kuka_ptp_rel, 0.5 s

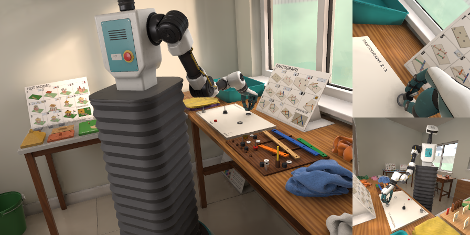R joints 27 4 58 -16 -51 32, 584 -306 56, 0 0 -100, 89 -45 0, 14, tips 15 32 124, 24 61 125, 6 61 125, -10 43 56, -22 42 51. Torso joints 443. Base. Camera -1037 -737 634, 82 46 -34, 45 -89 -12

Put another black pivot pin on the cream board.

PTP_REL {A1 -0.63, A2 -0.53, A3 -0.60, A4 -2.40, A5 1.76, A6 1.31}
GRIP(0.0)
